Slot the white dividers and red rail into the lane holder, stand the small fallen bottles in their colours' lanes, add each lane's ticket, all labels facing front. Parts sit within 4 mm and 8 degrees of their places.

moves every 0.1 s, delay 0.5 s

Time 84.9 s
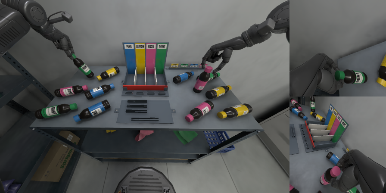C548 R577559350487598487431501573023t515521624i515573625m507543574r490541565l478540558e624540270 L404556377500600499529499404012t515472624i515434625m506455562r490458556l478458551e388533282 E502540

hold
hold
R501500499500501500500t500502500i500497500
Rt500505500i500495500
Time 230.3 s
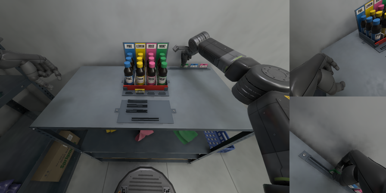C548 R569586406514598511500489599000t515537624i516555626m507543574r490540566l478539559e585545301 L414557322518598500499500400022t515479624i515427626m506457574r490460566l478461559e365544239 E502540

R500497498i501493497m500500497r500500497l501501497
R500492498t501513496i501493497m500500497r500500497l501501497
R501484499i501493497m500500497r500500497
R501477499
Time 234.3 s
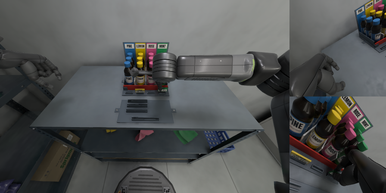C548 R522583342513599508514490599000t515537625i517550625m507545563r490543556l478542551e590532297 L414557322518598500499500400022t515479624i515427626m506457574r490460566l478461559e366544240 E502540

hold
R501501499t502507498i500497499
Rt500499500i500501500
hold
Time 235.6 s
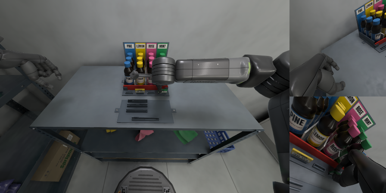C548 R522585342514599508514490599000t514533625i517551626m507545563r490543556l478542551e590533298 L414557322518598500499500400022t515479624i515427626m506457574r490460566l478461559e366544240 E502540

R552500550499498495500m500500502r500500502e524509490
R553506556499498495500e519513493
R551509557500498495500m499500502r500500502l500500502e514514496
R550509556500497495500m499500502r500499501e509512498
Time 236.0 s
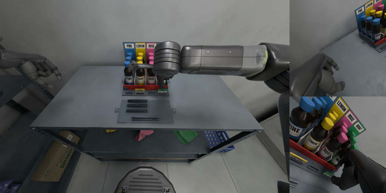C548 R523573339515598508513490599013t515527625i515564625m507544570r490541562l479540556e591526295 L414557322518598500499500400022t515479624i515427626m506457574r490460566l478461559e366544239 E502540

R550509556501497496500
R551509556501498496500
R551510556501498496500
R550510556501498495500
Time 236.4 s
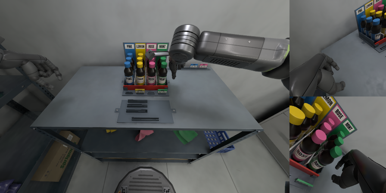C548 R542570357522597507509491599008t515531625i516563625m507544572r490541565l478540558e600528291 L414557322517598500499500400022t515479624i515427626m506457574r490460566l478461559e365544240 E502540

R550510556501498495500e481512513
R549510555501498495500e472512517
R542508547501498496500
R532505537502498497500
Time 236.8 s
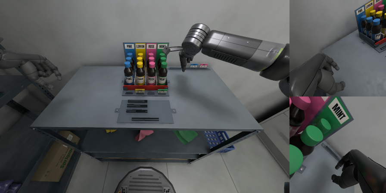C548 R561573378527596507506491599008t515531625i516563626m506544574r490540566l478540559e601533292 L414557322518598500499501400022t515479624i515427626m506457574r490460566l478461559e365545240 E502540

R518503521
hold
R501500501
hold
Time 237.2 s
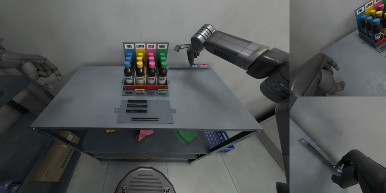C548 R577577396532594508503491600008t515531625i516563626m506544574r490540566l478540559e595536296 L414557322517598500499500400022t515479624i515427626m506457574r490460566l478461559e365544239 E502540

hold
hold
R500499499
hold
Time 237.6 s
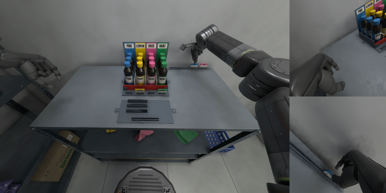C548 R586578406534593509501490599008t515531625i516563626m506544574r490540566l478540559e586540300 L414557322518598500499500400022t515479624i515427626m506457574r490460566l478461559e365544239 E502540

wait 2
R500504498500499500500t500498500i500502500
R499509498
R500514498500499500500
R501514499500499500500t500499500i499501500
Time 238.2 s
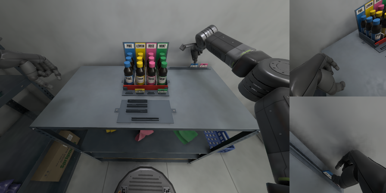C548 R586578406534593510501489599008t515531625i516563626m506544574r490540566l478540559e586540300 L414557322518598500499500400022t515479624i515427626m506457574r490460566l478461559e365544239 E502540

R501512499i499501500
R500508499
R500504498
R501501498
hold
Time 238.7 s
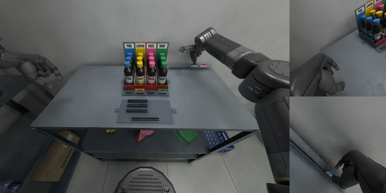C548 R586582406535593510500489599010t515529625i516564625m506544574r490540566l478540559e587542300 L414557322518598500499500400022t515479624i515427626m506457574r490460566l478461559e365544239 E502540

hold
hold
R500500499t500504500i500497500
Rt500506500i501495500
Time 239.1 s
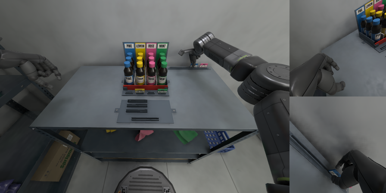C548 R585585406534593510499489599011t515529625i515565625m506544574r490540566l478540559e588543300 L414557322518598500499500400022t515479624i515427626m506457574r490460566l478461559e365544239 E502540

R501501499
Rt500505500i501495500
Rt500505500i500495500
Rt500505500i500495500
Rt500505500i500495500
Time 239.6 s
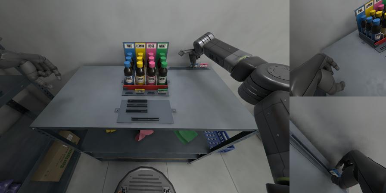C548 R585585406534593510499489599009t515530625i515563626m506544574r490540566l478540559e588543300 L414557322518598500499500400022t515479624i515427626m506457574r490460566l478461559e365544239 E502540

Rt500505500i501495500
Rt500503499i501497499
R501499499t500506497i501493497m500500499r500500499l501500499
Rt501511495i502489495m501500497r500500497l501500497
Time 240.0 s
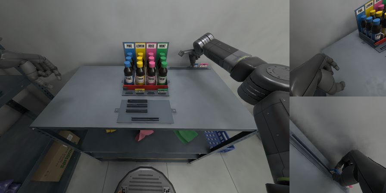C548 R585586406534593510499489599000t515537625i516557626m506544574r490540566l478540559e588543300 L414557322518598500499500400022t515479624i515427626m506457574r490460566l478461559e365544239 E502540

hold
Rt501511496i502489496m500500497r500500497
R500496499m500500497r500500497l500500498
R500491499m500500497l501501498
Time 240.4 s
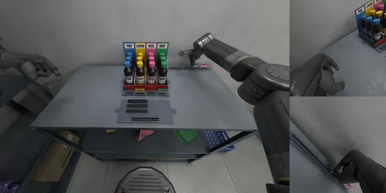C548 R586586406534593510499489599000t515539625i517555626m506544574r490540566l478540559e588543300 L414557322518598500499500400022t515479624i515427626m506457574r490460566l478461559e365544239 E502540

R501485499m500500497r500500497l501501498
R501479498m500500497r500500497l500501498
R497477490
R489479475500501501500m500500497r500501498l500500498e524483487
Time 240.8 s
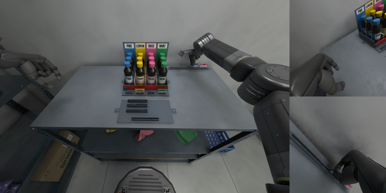C548 R586586406534593510499490599000t515540624i517554625m506544570r490540562l479540556e588543300 L414557322518598500499500400022t515479624i515427626m506457574r490460566l478461559e365544239 E502540

R482485459e537481479
R478490448499502500500m500500497r499501498l500501498
R475495443
R474497441499502500500
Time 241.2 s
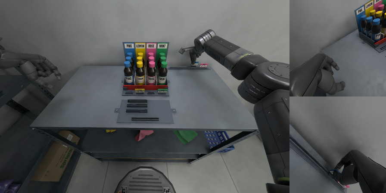C548 R585580406534593510499489599000t515540624i517554625m506544567r490540559l479541554e588540300 L414557322518598500499500400022t515479624i515427626m506457574r490460566l478461559e365544239 E502540

R473497441t502511497m500501499r500502499
R473496441499502500500e518492484
R473496441e513491487
R474496442498502500500e510490489
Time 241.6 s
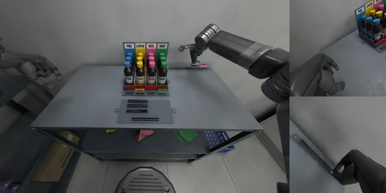C548 R578575391534593510501489599000t515540624i517554625m506544564r490541557l479541552e601534292 L414557322518598500499500400022t515479624i515427626m506457574r490460566l478461559e365544239 E502540

R473497442e504490492
R472497442498502501500
R468497445499502500500
R462497451499502500500
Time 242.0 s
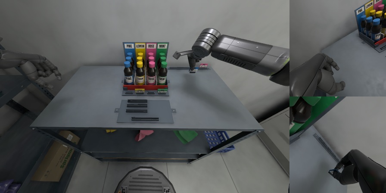C548 R568574370535593509502489599000t516540624i517554625m506545562r490542556l478542551e609532285 L414557322518598500499500400022t515479624i515427626m506457574r490460566l478461559e365544239 E502540

R452497460499502500500e469486519
R444497471
R440498481498502500500e446482527
R438498490e441478523
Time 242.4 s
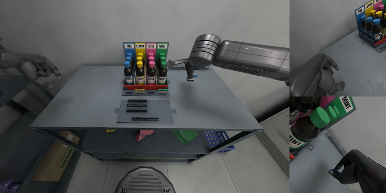C548 R558573349535594508504490599000t516540624i517554626m506545562r490543556l478542551e610529283 L414557322518598500499500400022t515479624i515427626m506457574r490460566l478461559e365544240 E502540

R437499495499502500500e436475518
R437500499e433477513
R437499501500502501500e433487511
R437498503500502501500e433495509
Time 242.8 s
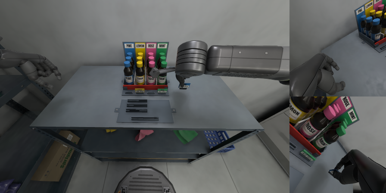C548 R540572335535593507506491599000t516540624i517554626m506545562r490543556l478542551e596523291 L414556322517598500499500400022t515479624i515427626m506457574r490460566l478461559e365544240 E502540

R438499502
R438498503500501500500
R439500504500501500500
R439499509500502500500
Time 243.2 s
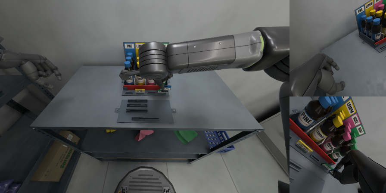C548 R519572333535593504508492599000t516540624i517554626m506545562r490543556l478542551e578517296 L414557322517598500499500400022t515479624i515427626m506457574r490460566l478461559e366544240 E502540

R451504514500501501500e447521497
R471514519500501501500e466528502
R491522518e486527505
R501522512e496523506
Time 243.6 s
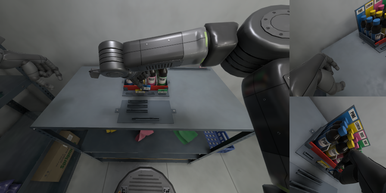C547 R493573335535593503511493599000t516540624i517554626m506545562r490543556l478542551e548518299 L415557322517598500499500400022t515479624i515427626m506457574r490460566l478461559e366544240 E502540

R502515504e499515504
R502509498e500511503
Rt503510496
R501499499
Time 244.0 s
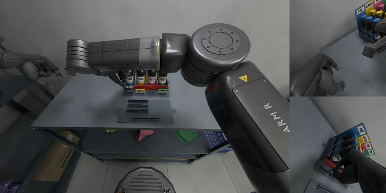C548 R477575340535593501513494599000t516540624i517554626m506545562r490543556l478542551e534526299 L415556322518598500499501400022t515479624i515427626m506457574r490460566l478461559e366544240 E502540

hold
hold
R501499498502496499500
R502500497504493497500e505504502
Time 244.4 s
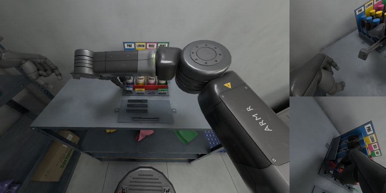C548 R476581342535594502513493599000t516540624i517554626m506545562r490543556l478542551e534530300 L415557322517598500499500400022t515479624i515427626m506457574r490460566l478461559e366544240 E502540

R502501497504492497500
R502503498e502509503
R501502499501498500500e500507502
R501503499
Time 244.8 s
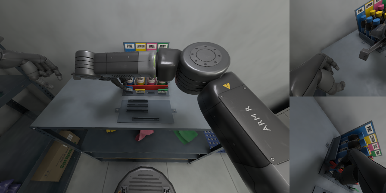C548 R476581342535594502513493599000t516540624i517554625m506545562r490543556l478542551e534531300 L415557322518598500499500400022t515479624i515427626m506457574r490460566l478461559e366544240 E502540

R501503499
R501505499
R501505499
R501505499
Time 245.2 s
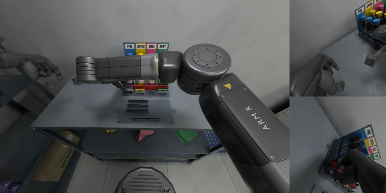C548 R477582342537592509505489599000t516540624i517554625m506545562r490543556l478542551e536533301 L415557322517598500499500400022t515479624i515427626m506457574r490460566l478461559e366544240 E502540

hold
hold
hold
hold
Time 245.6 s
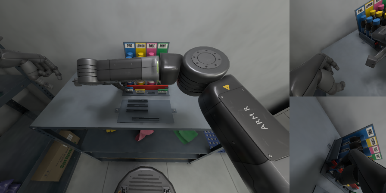C548 R477584342537592509504489599000t516540624i517554625m506545562r490543556l478542551e536534301 L415556322518598500499500400022t515479624i515427626m506457574r490460566l478461559e366544240 E502540

hold
hold
R502499499
hold
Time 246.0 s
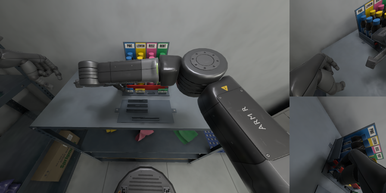C548 R477585342537592509504489599000t516540624i517554625m506545562r490543556l478542551e536534302 L415557322518598500499500400022t515479624i515427626m506457574r490460566l478461559e366544240 E502540

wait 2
Rt501506498i500494498
R501500499t500501500i500499500
Rt500499500i500501500
Rt500498500i500501500
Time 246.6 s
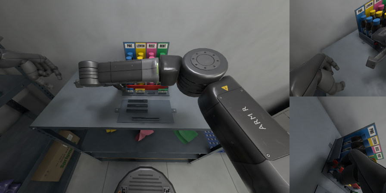C548 R477585342537592509504489599000t516540624i517554625m506545562r490543556l478542551e537534302 L415557322518598500499500400022t515479624i515427626m506457574r490460566l478461559e366544240 E502540

R501499499i500502500
R501496499t501497500i500503500
R501487499t500494500i499507500m500500502r500498502l500499501
R503477497i499506500m500498507r500498506l500499503
R515475487t499496500m500499505r500500505l500499503
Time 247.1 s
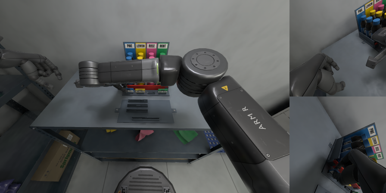C548 R477585342537592509504489599000t516538624i517556626m506545562r490543556l478542551e537535302 L415557322518598500499500400022t515479624i515427626m506457574r490460566l478461559e366544240 E502540

R530480476m500499507r500499504l501498506
R550488476501499500500m500500505r500500502l500499503e548487505
R564494484m500500505r500500502l500500503e561476500
R573498492r500500502l500500502e566467492
R575500494500500500500m500500502r500500502l501499503e569474488
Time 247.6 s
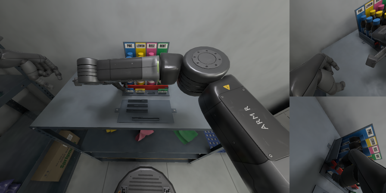C548 R477581341537592509504489599005t516533624i516562626m506544566r490541559l478541553e538531301 L415557322518598500499500400022t515479624i515427626m506457574r490460566l478461559e366544240 E502540

R573499494r500500502l501499502e568486486
R572500495r500500502e569498484
R572498497500500500500e571501478
R573499499e569505473
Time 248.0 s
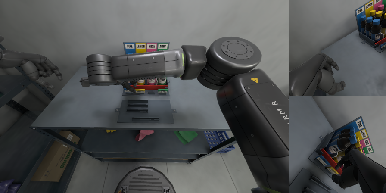C548 R496577335537592511503487599006t515532624i516563626m507544573r490541563l478540557e560524302 L415557322518598500499500400022t515479624i515427626m506457574r490460566l478461559e366544240 E502540

R572499507500500501500e567509468
R568499517e559512467
R563500530501499500500e549519471
R558500540
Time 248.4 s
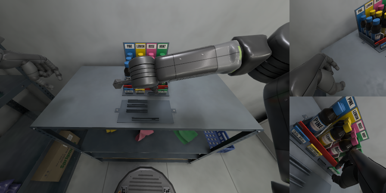C547 R522577333537592511503487599006t515532624i516563626m507543574r490541565l479539559e586521296 L415557322518598500499501400022t515479624i515427626m506457574r490460566l478461559e366545240 E502540

R552500548
R549501552501500500500
R545501555e507509497
R544500558e501507501
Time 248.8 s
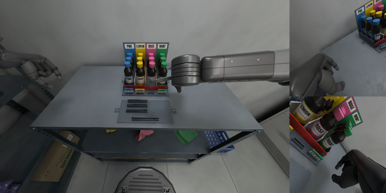C548 R548577337535593511503487599006t515532624i516563626m507543574r490541566l479539559e608525284 L414557322518598500499501400022t515479624i515427626m506457574r490460566l478461559e365544240 E502540

R543500558501499501500e496506506
R542500558e491507511
R542500558502499501500
R541499558
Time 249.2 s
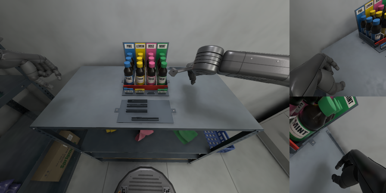C548 R565577353536593512502487599006t515532624i516563626m507543574r490541566l479539559e615530280 L414557322518598500499501400022t515479624i515427626m506457574r490460566l478461559e365544240 E502540

R540500557
R538499553
R532499547
R527499539502499500500
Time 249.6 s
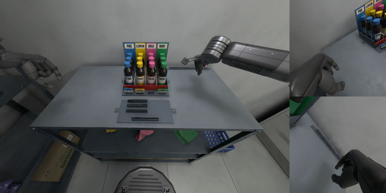C548 R584578377535593512501487599006t515532624i516563626m507543574r490541566l479539559e612533283 L414557322517598500499500400022t515479624i515427626m506457574r490460566l478461559e365544239 E502540

R515499524
R506499511
hold
hold
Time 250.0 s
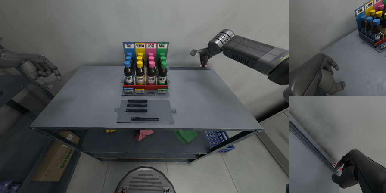C548 R599578397535593513501486599006t515532624i516563626m507543574r490541566l479539559e601538292 L414556322517598500499500400022t515479624i515427626m506457574r490460566l478461559e365544239 E502540

hold
hold
hold
R499500499
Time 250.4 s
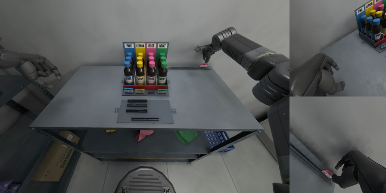C548 R605578405534593514500485599006t515532624i516563626m507543574r490541566l479539559e594540296 L414557322517598500499500400022t515479624i515427626m506457574r490460566l478461559e365544239 E502540

hold
R499499499
hold
hold
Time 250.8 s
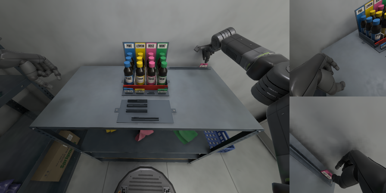C548 R604578406534593515500484599006t515532624i516563626m507543574r490541566l479539559e594540297 L414557322517598500499500400022t515479624i515427626m506457574r490460566l478461559e365544239 E502540

hold
R501504498t500497500i499503500
R501509497
R501514497t500497500
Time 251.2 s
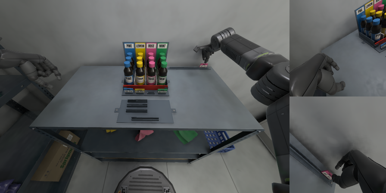C548 R604578406534593515500484599006t515532624i516563626m507543574r490541566l479539559e594540297 L414557322517598500499500400022t515479624i515427626m506457574r490460566l478461559e365544239 E502540

R500514498
R500512499
R501509499
R501504499
hold
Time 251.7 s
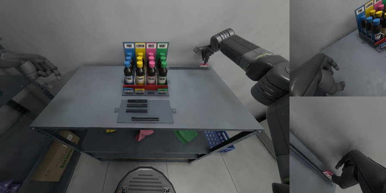C548 R604580406534593515500484599010t515529624i515565626m507544574r490541566l479539559e595542296 L414557322518598500499500400022t515479624i515427626m506457574r490460566l478461559e365544239 E502540

hold
hold
hold
hold
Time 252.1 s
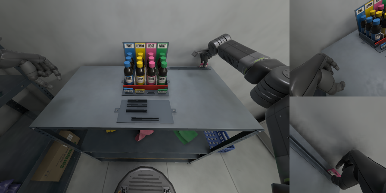C548 R604585406535593515500484599011t515528624i515565626m507544574r490541566l479539559e595544296 L414557322517598500499500400022t515479624i515427626m506457574r490460566l478461559e365544239 E502540

R502499498
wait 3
Rt500503500i500496500
R500500499t500506500i501494500
Ri501493500e498497501
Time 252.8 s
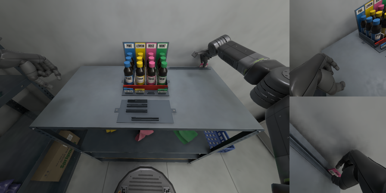C548 R604585406534593515500484599011t515528624i515565626m507544574r490541566l479539559e596544296 L414557322517598500499500400022t515479624i515427626m506457574r490460566l478461559e365544239 E502540

Rt500505500i501493500
Rt500504500i501494500
Rt500504500i501493500
Rt500504500i501494499
Rt500505500
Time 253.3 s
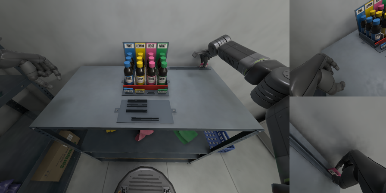C548 R604585406534593515500484599006t515532624i515561626m507544574r490541566l479539559e596544296 L414557322517598500499500400022t515479624i515427626m506457574r490460566l478461559e365544239 E502540

Rt500502499i500496499
Rt501507497i501492497m500500498r500500499l500500499
Rt501510496i502487495m500500497r500500497l501500497
Rt501512496m500500497
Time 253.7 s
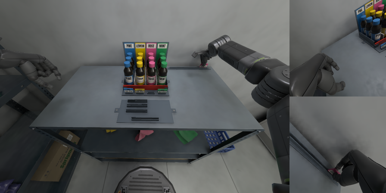C548 R604586406534593515500484599000t515537625i517554626m507544574r490541566l479539559e596543296 L414557322517598500499500400022t515479624i515427626m506457574r490460566l478461559e365544239 E502540

Rm500500497r500500497
R501496499m500500497r500500497l501500497
R501491499m500500497
R501484499m500500497r500500497
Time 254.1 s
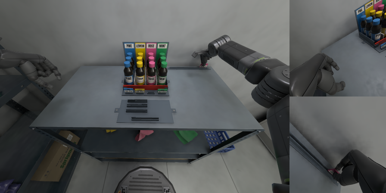C548 R604586406534593515500484599000t515537624i517552625m507544572r490541565l479539559e596543296 L414557322517598500499500400022t515479624i515427626m506457574r490460566l478461559e365544239 E502540

R500479498m500500497r500500497l500500498
R495477491
R485480478m500500497r500501498l500501498
R476485464499501500500
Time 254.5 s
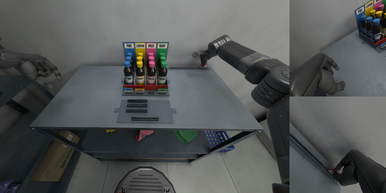C548 R604585406534593515500484599000t515538624i517552625m507544569r490540561l480539555e595542296 L414557322517598500499500400022t515479624i515427626m506457574r490460566l478461559e365544239 E502540

R469491454e533483474
R465495449498502501500m500501498r499501499l500501499e527484476
R462497446
R461497446
